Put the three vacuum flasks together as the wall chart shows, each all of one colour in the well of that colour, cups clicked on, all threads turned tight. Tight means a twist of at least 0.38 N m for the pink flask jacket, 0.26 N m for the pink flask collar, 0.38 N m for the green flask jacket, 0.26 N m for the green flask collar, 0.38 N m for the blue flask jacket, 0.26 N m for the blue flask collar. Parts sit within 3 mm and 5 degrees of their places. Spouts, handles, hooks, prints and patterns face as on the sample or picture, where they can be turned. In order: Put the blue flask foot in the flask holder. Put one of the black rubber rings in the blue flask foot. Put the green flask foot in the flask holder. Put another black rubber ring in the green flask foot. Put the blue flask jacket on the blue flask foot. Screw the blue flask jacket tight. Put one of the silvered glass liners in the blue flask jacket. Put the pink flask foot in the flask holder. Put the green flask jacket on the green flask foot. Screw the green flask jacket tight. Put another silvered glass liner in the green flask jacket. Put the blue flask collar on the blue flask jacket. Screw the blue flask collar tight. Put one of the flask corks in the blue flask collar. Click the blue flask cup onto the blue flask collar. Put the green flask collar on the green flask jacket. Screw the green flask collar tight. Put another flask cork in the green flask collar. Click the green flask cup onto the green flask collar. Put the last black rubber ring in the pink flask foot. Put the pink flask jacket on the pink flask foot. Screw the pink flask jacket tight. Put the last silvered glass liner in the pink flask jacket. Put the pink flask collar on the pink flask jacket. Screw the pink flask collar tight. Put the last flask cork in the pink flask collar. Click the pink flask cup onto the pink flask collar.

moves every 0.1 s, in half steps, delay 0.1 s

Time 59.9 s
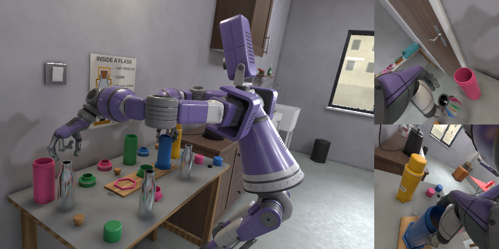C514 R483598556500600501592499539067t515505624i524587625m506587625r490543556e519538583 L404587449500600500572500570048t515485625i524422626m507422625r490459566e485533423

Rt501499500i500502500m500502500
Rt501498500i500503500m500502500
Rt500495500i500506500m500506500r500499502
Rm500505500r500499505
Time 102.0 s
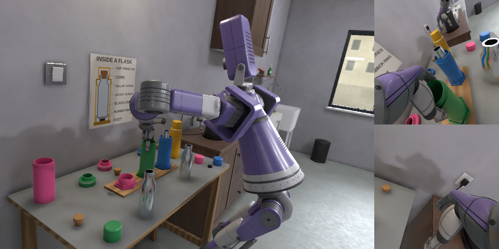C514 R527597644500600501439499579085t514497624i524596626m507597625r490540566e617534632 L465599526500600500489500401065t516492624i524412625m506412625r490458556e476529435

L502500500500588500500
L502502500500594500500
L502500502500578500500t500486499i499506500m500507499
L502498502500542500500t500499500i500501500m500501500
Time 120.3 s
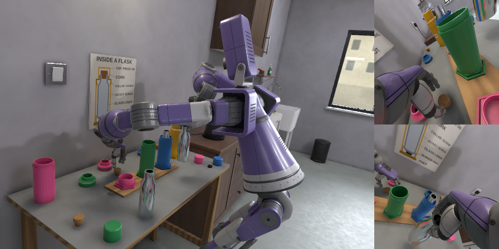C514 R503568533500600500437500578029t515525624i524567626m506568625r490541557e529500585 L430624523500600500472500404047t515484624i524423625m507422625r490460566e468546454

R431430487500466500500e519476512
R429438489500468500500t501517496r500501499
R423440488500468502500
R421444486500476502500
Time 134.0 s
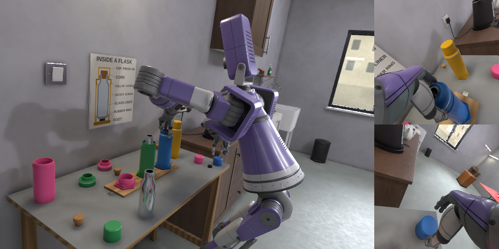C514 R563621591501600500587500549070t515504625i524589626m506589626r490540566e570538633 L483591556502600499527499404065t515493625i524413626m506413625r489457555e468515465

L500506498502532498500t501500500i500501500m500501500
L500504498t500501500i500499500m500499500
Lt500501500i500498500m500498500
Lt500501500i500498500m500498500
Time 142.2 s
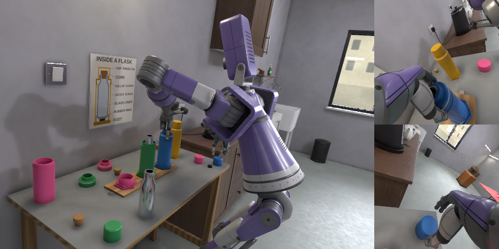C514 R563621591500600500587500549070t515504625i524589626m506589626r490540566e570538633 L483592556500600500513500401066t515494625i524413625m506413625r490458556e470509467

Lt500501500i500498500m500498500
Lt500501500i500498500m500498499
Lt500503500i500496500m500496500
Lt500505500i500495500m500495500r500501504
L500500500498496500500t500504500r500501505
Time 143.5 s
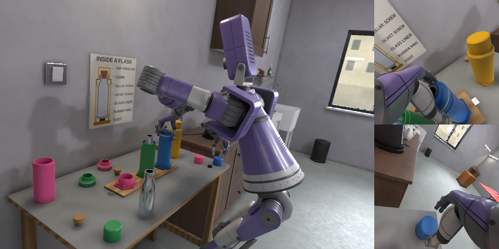C514 R563621591500600500587500549070t515504625i524589626m506589626r490540566e570538633 L483592556501600501594499467080t514501625i524406625m506406625r490460566e469516491

L502500500498390500500e525508593
L502500500498390500500
L502502500498400500500e520518560
L500502500498412500500t501499500i500502500m500502500e521502548
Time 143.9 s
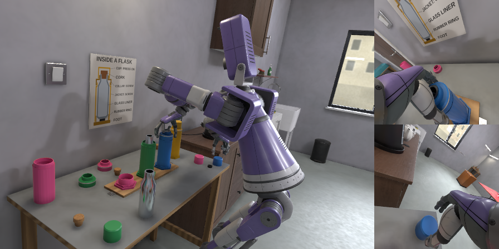C514 R563621591500600500587500549070t515504625i524589626m506589626r490540566e570538633 L483592556501600501589499546080t514501625i524406625m506406625r490460566e473520507

L500500500498438500500t501496500i500506500m500505500e517488530
L500500500498462500500e514488522
L500498500500482500500t500496500i500505500m500505500
L500500500500494500500t500496500
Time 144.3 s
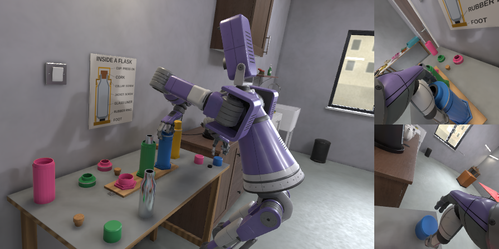C514 R563621591500600500587500549070t515504625i524589626m506589626r490540566e570538633 L483592556501600500563500578071t515497625i524411625m506410625r490460566e476517512

hold
Lt500488500i499507500m500506499r500500498
Lt501478499i499512500m500510499r500500497
L500500500500502500500t501475498i499513499m500512498
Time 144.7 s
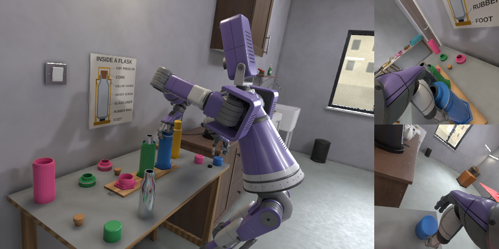C514 R563621591500600500587500549070t515504625i524589626m506589626r490540566e570538633 L483592556501600500562500579066t515494625i524413625m506413625r490460564e476518512

L500500500500530500500t501473497i499516499m500514498r500500497
L500500500502568500500r500500497e494480477
L500500500502594500500
L500500500500606500500r500500497e485470446
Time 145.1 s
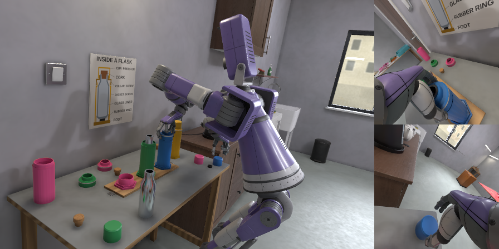C514 R563621591500600500587500549070t515504625i524589626m506589626r490540566e570538633 L483592556501600500589499546065t515493625i524414625m506413625r490460560e475514507

L500500500500610500500
L500500500500608500500e480480420
L500500500502610500500r500499498
L500500498502612500500e483496394
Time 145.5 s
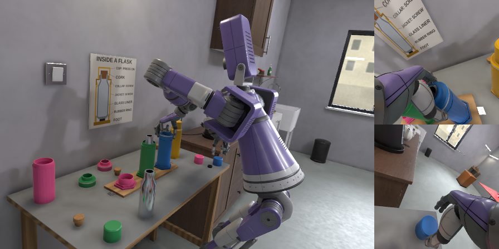C514 R563621591500600500587500549070t515504625i524589626m506589626r490540566e570538633 L483592556500600500594500465065t515494625i524414625m506413625r490459558e471510490

L500500498500610498500
L500502500500610498500r500499499e496500401
L500502500500602498500e500508424
L500502498500590498500t501476497i499514499m500512498r500499499
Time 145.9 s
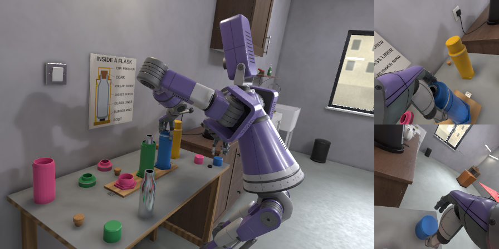C514 R563621591500600500587500549070t515504625i524589626m506589626r490540566e570538633 L484593556500600499539499408065t515493625i524414625m506413625r490458556e469510470

L498500500502562498500t500489500i499506500m500506500
L498498502502526500500t500501500i500499500m500500501r500501501e501498490
Lt500501500m500499500r500501501
Lt500501500i500498500m500498500
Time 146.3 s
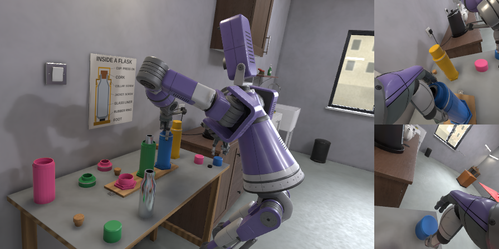C514 R563621591500600500587500549070t515504625i524589626m506589626r490540566e570538633 L483592556500600500512500401068t515496625i524412625m506412626r490458557e470510467

Lt500501500i500498500m500498499
Lt500503500i500496500m500496500
Lt500505500i500494500m500495500r500501504
L500500500500496500500t500503500r500501505
L500502498498470500500i500498500r500501506e490530495
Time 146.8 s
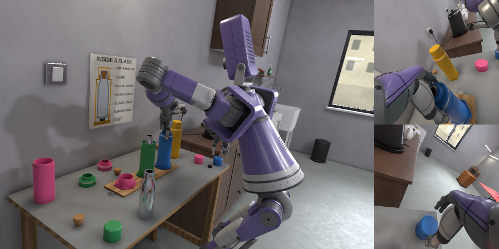C514 R563621591500600500587500549070t515504625i524589626m506589626r490540566e570538633 L483592556500600500513500401078t515500625i524407625m506407625r490459559e470510467

L500502498498438500500r500500505
L498500500500412500500r500500504
L500498502502396500500
L502500502500392502500e500506600
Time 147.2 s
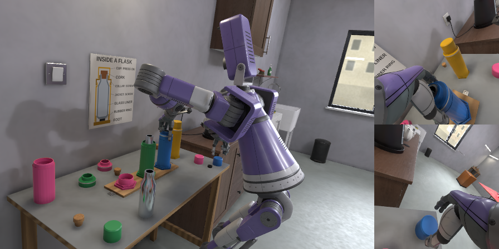C514 R563621591500600500587500549070t515504625i524589626m506589626r490540566e570538633 L483592556501600500559499420079t515500624i524406625m506406625r490460565e467517474

L500500502498390502500e508496613
L500500502498390502500e518498614
L502502500498388500500e521502607
L502502500498390500500e525506591
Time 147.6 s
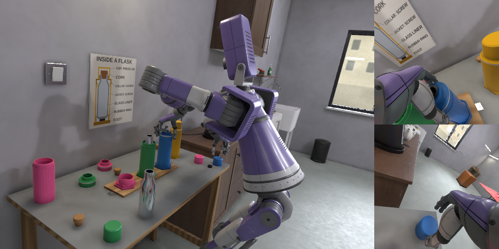C514 R563621591500600500587500549070t515504625i524589626m506589626r490540566e570538633 L483592556501600500599499489079t515500624i524406625m506406625r490460566e470517496

L500500500498390502500
L500500500498400502500e520514558
L502502500498416500500t500498500i500503500m501502500e523490547
L500500500498440500500t500496500i500506500m501505500e519482530
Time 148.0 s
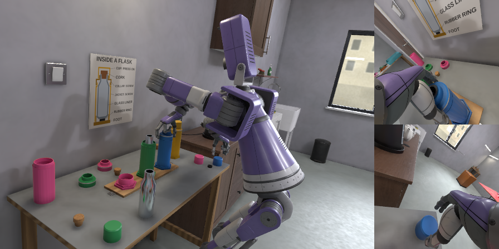C514 R563621591500600500587500549070t515504625i524589626m506589626r490540566e570538633 L483593556501600500579499561079t515500624i524406625m506406625r490460566e475519510

L500498500500462500500t500496500
L500500498500484500500t500496500i500504500m500505500
L500502500500496500500t500498500m500501500
Lt500490500i499506500m500505499r500500499
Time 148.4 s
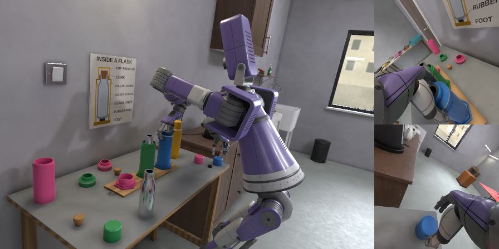C514 R563621591500600500587500549070t515504625i524589626m506589626r490540566e570538633 L483593556501600500562500579069t515496624i524412625m507412625r490460566e476518512

Lt501480499i499510500m500509499r500500497
Lt502474498i499513500m499512499
L500500500500504500500t502476498r500500497
L500500500500534500500t501475498i499513500m500512499r500500497
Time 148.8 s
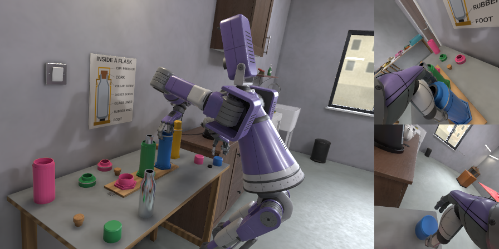C514 R563621591500600500587500549070t515504625i524589626m506589626r490540566e570538633 L483593556500600500563500578065t515493625i524413625m506413625r490460563e476518512

L500500500500570500500
L500500500500596500500r500500497e490470461
L500500500500606500500
L500502500500608498500r500499497
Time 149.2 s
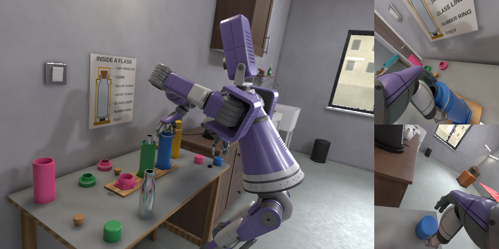C514 R563621591500600500587500549070t515504625i524589626m506589626r490540566e570538633 L483593556500600500597500525065t515493625i524413626m506413625r490460559e474513504

L500502500500612498500e479484415
L500500498502610500500
L500502498502608498500r500499499e486494398
L500502500500610498500
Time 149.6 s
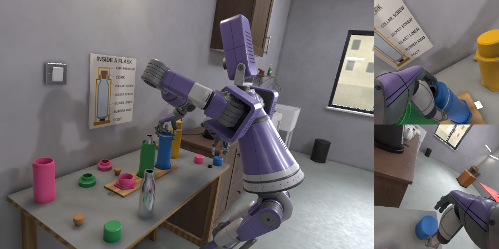C514 R563621591500600500587500549070t515504625i524589626m506589626r490540566e570538633 L483593556501600500583500445065t515493625i524413626m506413625r490458557e470510484

L500502500500608500500
L500502498500602498500m500512498r499499499e500508422
L500502498500592498500t501479498i499511499m500510498
L498500500502558498500t500491500i500505500m500504500r500499500
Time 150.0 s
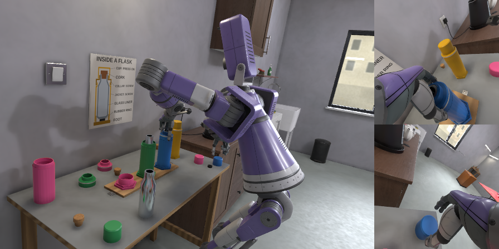C514 R563621591500600500587500549070t515504625i524589626m506589626r490540566e570538633 L484593556500600500522500402065t515493625i524413626m506413625r489457556e470510468

L498498502500522498500t500501500i500499500m500500501r501501501e501498494
Lt500501500m500499500
Lt500502500i500498500m500498500
Lt500502500i500498500m500498500
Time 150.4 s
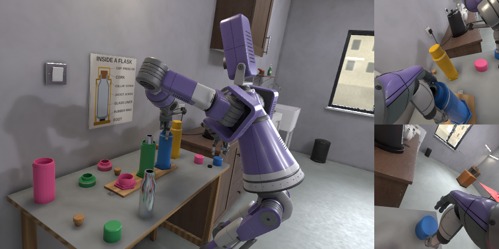C514 R563621591501600500587500549070t515504625i524589626m506589626r490540566e570538633 L483593556501600500512500401070t515496625i524411626m506411626r490458557e470510467

Lt500504500i500495500m500495500
Lt500504500r500501504
L498500500500496500500r500501505
L500502500500470500500r500501506
L500502500500438500500r500501505
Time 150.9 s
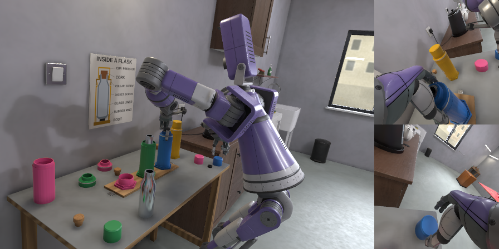C514 R563621591500600500587500549070t515504625i524589626m506589626r490540566e570538633 L483592556501600500516499401079t515500625i524407626m506406626r490459561e469512467

L500500500500412502500e490522539
L500498502500398502500r500500502
L500500502500390500500e500502597
L500500500500390500500r500500501
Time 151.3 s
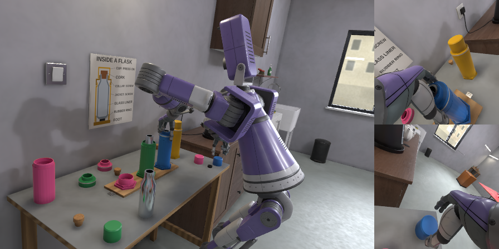C514 R563621591500600500587500549070t515504625i524589626m506589626r490540566e570538633 L483593556501600500574499433079t515500625i524407626m506406625r490460565e468515480

L500500500498388502500e515504610
L502502500498388500500
L502502500498388500500e523518593
L502502500496388500500
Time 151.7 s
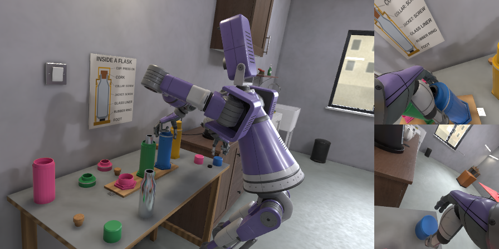C514 R563621591500600500587500549070t515504625i524589626m506589626r490540566e570538633 L483593556501600501600499509079t515500625i524407626m506406625r490460566e471518501

L502502500496400500500e522516563
L502500500498418500500t500499500i500502500m500502500e522494544
L500500498498440502500t500496500i500504500m500505500e521478532
L500500500500464500500i500504500e514480520
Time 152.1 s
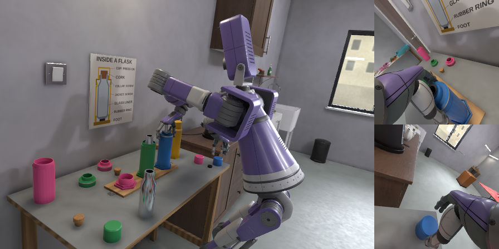C514 R563621591500600500587500549070t515504625i524589626m506589626r490540566e570538633 L483593556501600500571500571078t515500625i524408626m506407625r490460566e476518511

L500500500500482500500t500496500i500504500m500505500
Lt500496500i500503500
Lt500498500i500501500m500502500
Lt501489500i499505500m500506499r500500498
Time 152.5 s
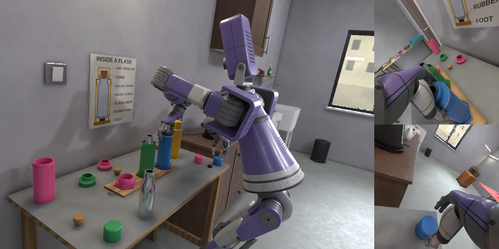C514 R563621591500600500587500549070t515504625i524589626m506589626r490540566e570538633 L483593556500600500562500579068t515495625i524412625m506412625r490460566e477517512

Lt501479499i499510500m500510498r500500497
L500500500500504500500t501474498i499512500m500513498
L500500500500530500500i499512500r500500497
L500500500500562500500t501473497i499514499m500515498r500500497e494478477
L500500500500588500500
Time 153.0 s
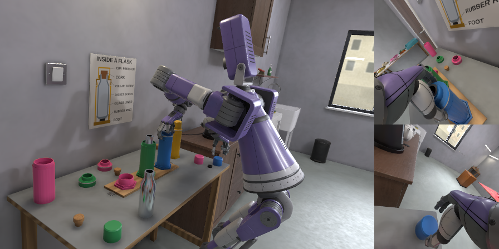C514 R563621591500600500587500549070t515504625i524589626m506589626r490540566e570538633 L483593556500600500578500563065t515493625i524413626m506413625r491460561e476515510

L500500500500604500500i499514499r500500497e487470450
L500500500502612498500
L500500500502610498500r500499497e478482417
L500502500500610500500
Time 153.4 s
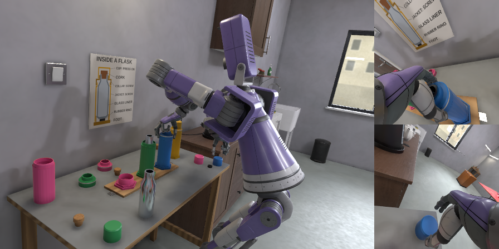C514 R563621591500600500587500549070t515504625i524589626m506589626r490540566e570538633 L483593556501600500599499487065t515493625i524414625m506413625r491460558e472510496

L500500500500610500500e482492398
L500500500500608498500r499499499
L500502500502608498500e496498403
L500502500502600500500e495516415
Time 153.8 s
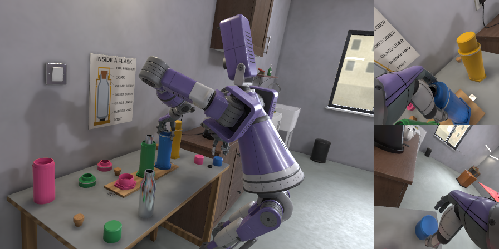C514 R563621591500600500587500549070t515504625i524589626m506589626r490540566e570538633 L483593556501600499558499419065t516494625i524414625m506414625r490458557e470509475

L502502500500582500500t499473496m500513498r500499499e492528437
L500500500500552498500t496473496
hold
L502502502500506500500t489473496
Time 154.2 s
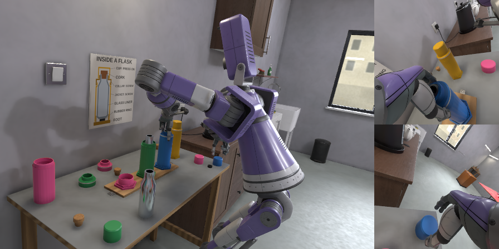C514 R563621591500600500587500549070t515504625i524589626m506589626r490540566e570538633 L483593556501600500523500403064t522493625i523413625m505415625r490457556e469512467

hold
L502500500t487473496m502512498
L502500500500512500500e499506494
L500500500500520500500t486473496i501514499e497514488
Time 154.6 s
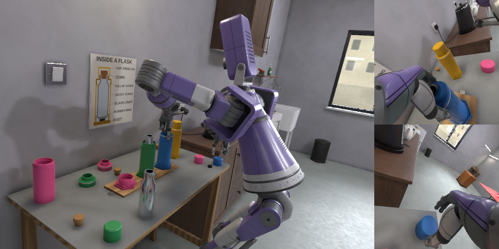C514 R563621591500600500587500549070t515504625i524589626m506589626r490540566e570538633 L483593556500600500521500402065t521493624i522413625m505415625r490457556e469513466

L500500500500518500500
Lt485473496
hold
Lt484473496i502515500
Lt490478498i501512500m501509499
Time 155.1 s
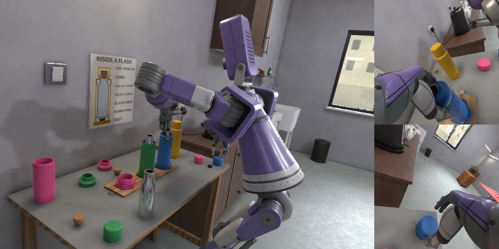C514 R563621591500600500587500549070t515504625i524589626m506589626r490540566e570538633 L483593556500600500516500401064t520493625i523413625m505415625r490457556e469514465

L504500500t495492500i501504500m501503500
Lt501500500i500499500m500499500
L504500500t500501500i500499500
L502498500t500501500i500498500m500498500
L500484500500508500500t500502500i500498500m500498500e503496494
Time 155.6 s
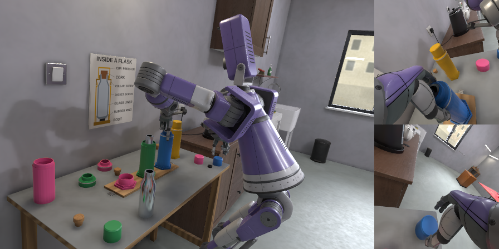C514 R563621591500600500587500549070t515504625i524589626m506589626r490540566e570538633 L483593556500600500514500401069t520496625i522411625m504413625r490457556e469514466

L500466500500510498500t499504500i500495500m500494500r500500501e504496484
L494444499500512498500t497508500i500492500m501489500r500501505e508482477
L482432498500512500500t495498500i501503500m502501500r500503510
L454464495500512500500t496489500i501512500m502512500r500502509
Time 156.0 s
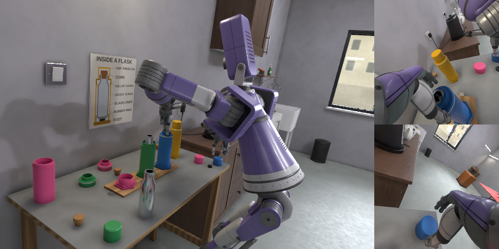C514 R563621591500600500587500549070t515504625i524589626m506589626r490540566e570538633 L482582556501600500506500400081t518501625i523405625m505405625r490459561e470510461

L426510492500510500500t497489500i501512500m501512500
L415544489500510500500t499490500i500511500m500511500
L417554489500512500500t500492500i500505500m500505500
L421558484500512500500t500498500i500504500m500504500
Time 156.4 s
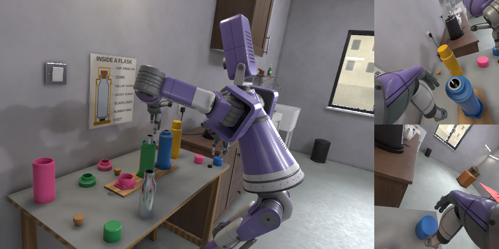C514 R563621591500600500587500549070t515504625i524589626m506589626r490540566e570538633 L465588554501600500497500400052t515487625i523421625m506421625r490460566e468519459

L426560478500510502500t500498500i500502500
L427562468500510502500m500502500
L432562461500512502500t500490499i500505500m500505499r500500498e497548494
L437562451500512502500t500498500i500501500m500501500r501500500e499548490
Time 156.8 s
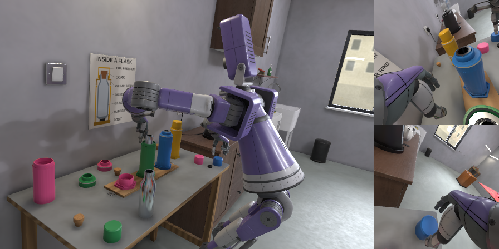C514 R563621591500600500587500549070t515504625i524589626m506589626r490540566e570538633 L449601548501600500489500401046t515484625i523423625m506424625r490460566e467531458

L445560446500512502500i500499500m500499500e504546482
L450560437500510500500t500503500r500500501e506544481
L456558435500510500500e506538484
L459556433500512502500e508538485
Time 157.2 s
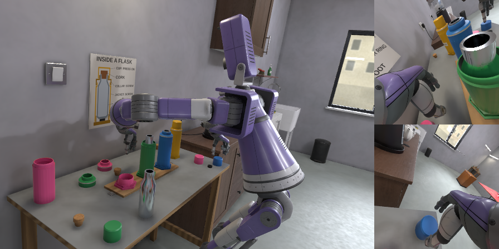C514 R563621591500600500587500549070t515504625i524589626m506589626r490540566e570538633 L438614534501600500481500402046t515484625i523422625m506423625r490460566e468541454

L462552438500512502500e507534491
L469542449500510500500e504526498
L478532464500510500500
L490516483
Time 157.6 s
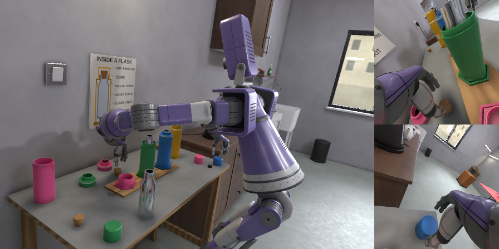C514 R563621591500600500587500549070t515504625i524589626m506589626r490540566e570538633 L431624523501600500473500404046t515484624i523422625m506423625r490460566e469547454

L497504494500504502500
hold
L500500500500500500500
Li500501500
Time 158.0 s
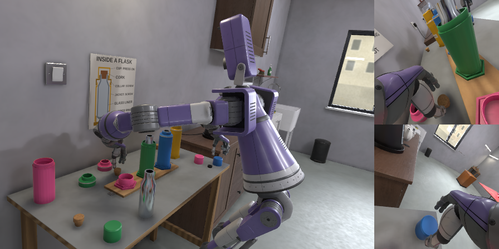C514 R563621591500600500587500549070t515504625i524589626m506589626r490540566e570538633 L431624522500600500472500404046t515484624i523422625m506423625r490460566e469548454

L500510502
L498520502t500497500i500502500m500502500
L498528500t500496500m500501500
L498528500t500491499i500504499m500504499r500500498
